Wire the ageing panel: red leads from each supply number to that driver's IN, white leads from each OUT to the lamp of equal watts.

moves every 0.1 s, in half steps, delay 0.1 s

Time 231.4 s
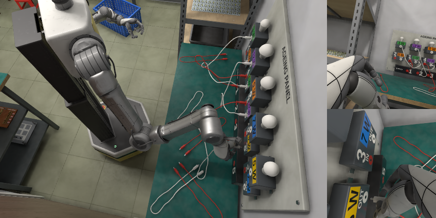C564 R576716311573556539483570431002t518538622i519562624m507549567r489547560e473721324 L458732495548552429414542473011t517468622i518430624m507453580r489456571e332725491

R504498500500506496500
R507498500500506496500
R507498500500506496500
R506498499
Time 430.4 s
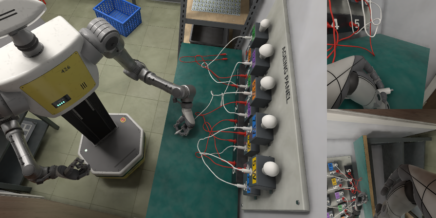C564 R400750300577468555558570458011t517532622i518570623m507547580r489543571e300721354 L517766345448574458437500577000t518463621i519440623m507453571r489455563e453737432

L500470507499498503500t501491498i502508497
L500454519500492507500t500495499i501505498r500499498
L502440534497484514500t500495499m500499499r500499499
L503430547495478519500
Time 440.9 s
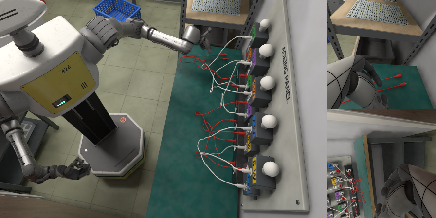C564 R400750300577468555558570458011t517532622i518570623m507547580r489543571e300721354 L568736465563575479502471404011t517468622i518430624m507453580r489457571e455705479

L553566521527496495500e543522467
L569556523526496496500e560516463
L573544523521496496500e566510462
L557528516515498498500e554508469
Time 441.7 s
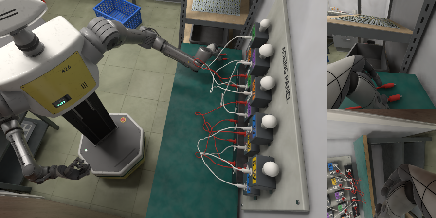C564 R400750300577468555558570458011t517532622i518570623m507547580r489543571e300721354 L588755473567574504506500400011t517468622i518430624m507453580r489457571e471710468

hold
hold
hold
L506502499
L516508499
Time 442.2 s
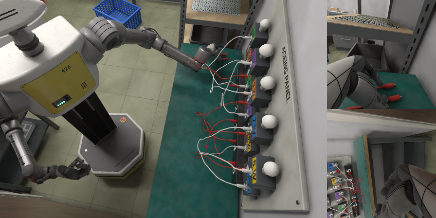C564 R400750300577468555558570458011t517532622i518570623m507547580r489543571e300721354 L588756474567574504506500400011t517468622i518430624m507453580r489457571e472710467

L529516498
L540520496
L536524497501500502500
L527524498
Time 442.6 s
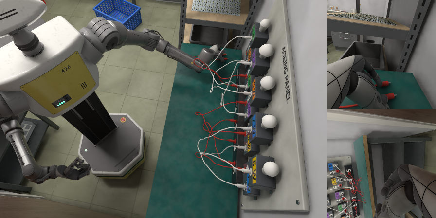C564 R400750300577468555558570458011t517532622i518570623m507547580r489543571e300721354 L594759473567574504506500400011t517468622i518430624m507453580r489457571e477711463

L512522497
L502520499
L497514499
L497510499
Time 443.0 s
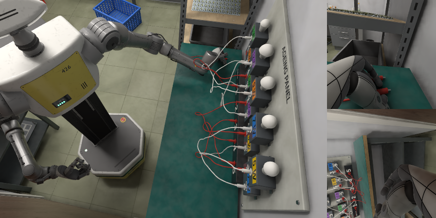C564 R400750300577468555558570458011t517532622i518570623m507547580r489543571e300721354 L598765473567574504506500400010t517468622i518430623m507453580r489457571e481713458

hold
L498502501
Lt500499500i500501500
Lt501496500i501505500
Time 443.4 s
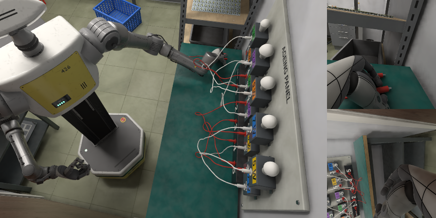C564 R400750300577468555558570458011t517532622i518570623m507547580r489543571e300721354 L598766473567574504506500400010t517468622i518430623m507453580r489457571e481713458

hold
Li500505500
Lt500496501i500505500
Li500505500
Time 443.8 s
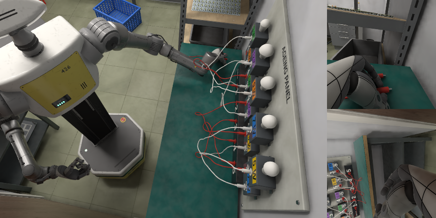C564 R400750300577468555558570458011t517532622i518570623m507547580r489543571e300721354 L598766473567574504506500400005t517465622i519435624m507453580r489457571e481713458

Lt501496500i501505500
Lt500499500i500501500
Lt500494498i501506497m500500499r500500499
Lt501489497i502510495m500500496r500500497
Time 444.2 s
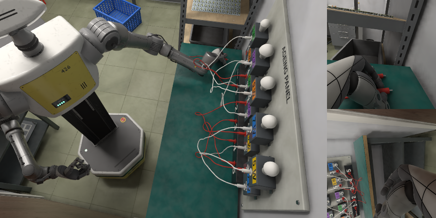C564 R400750300577468555558570458011t517532622i518570623m507547580r489543571e300721354 L598766473567574504506500400002t517463622i519438624m507453580r489457571e481713458

Lt501486495i502513493
Lt501487496m500500497r500500497
Lt501487496i502512494m500500497r500500497
Lt501488496m500500497r500500497
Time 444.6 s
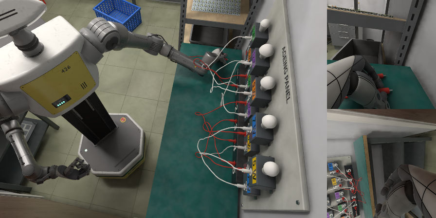C564 R400750300577468555558570458011t517532622i518570623m507547580r489543571e300721354 L598766473567574504506500400000t518462622i519439623m507453576r489457568e481713458

Lt501488496m500500497r500500497
L498500501t501488496m500500497r500499497
L498496501t501488496m500500497r500499497
L497488502t501488496m500500497r500499497
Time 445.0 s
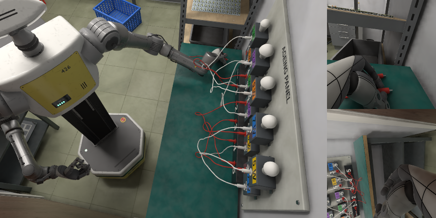C564 R400750300577468555558570458011t517532622i518570623m507547580r489543571e300721354 L598766473567574504506500400000t518462622i519439623m507453572r489456564e481713458

L494470501497500499500t501490496i502510495m500500497r500499497e492486521
L489454505491502501500t500493498i501506497m500499497
L477442512482504502500t500494498r500499499
L467436516473506502500t500495499i501505498r500498499
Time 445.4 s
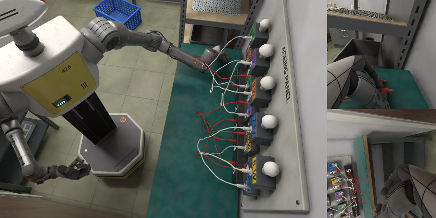C564 R401750300577468555558570458011t517532622i518570623m507547580r489543571e300721354 L596760474566575500505495400000t518462622i519439624m507452568r489455561e479710462

L463430513469506503500t500494498i501506497e460464560
L465430505467508504500t501493498i502508497e464460555
L474430485465508505500t501491497i502509496e474466542
L483430468465508505500t501490496i502510495e486470530
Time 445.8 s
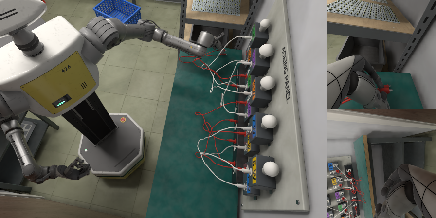C564 R400750300577468555558570458011t517532622i518570623m507547580r489543571e300721354 L589745475564574479500472404001t518462622i519439624m507452568r489453560e470704474

L488432458465510505500t501489496i501511494e495474522
L489434452464510503500t501487495i501512493e499478517
L491436451465508505500t501488496i502512494
L496436451465508505500t501488496
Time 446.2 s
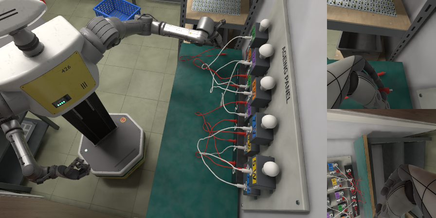C564 R400750300577468555558570458011t517532622i518570623m507547580r489543571e300721354 L586729464560566454496446416000t518462622i519439623m507452568r489453560e469698480

L505442447464508503500t501488496
L517452445465508505500t501488496
L533464447468508506500t501488496
L546474453473508502500t501488496
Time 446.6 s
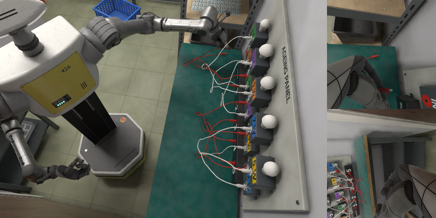C564 R400750300577468555558570458011t517532622i518570623m507547580r489543571e300721354 L588719453555555438494428431000t518462622i519439623m507452568r489453560e472697479

L554486462479506501500t501489496i502511495
L554494474487502501500t501488496i502512494e554486476
L542496484491502501500t501488496
L524498490t501488496
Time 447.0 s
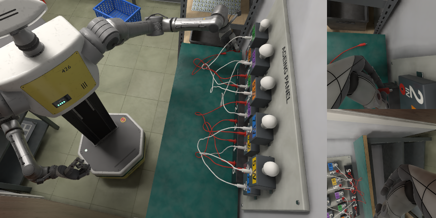C564 R401750300577468555558570458011t517532622i518570623m507547580r489543571e300721354 L600716445552546428493419442000t518462622i519439624m507452568r489453560e484695473

L509498495t501490496i502510495
Lt500494498i501507497
L498498501t500495498i501505497
hold
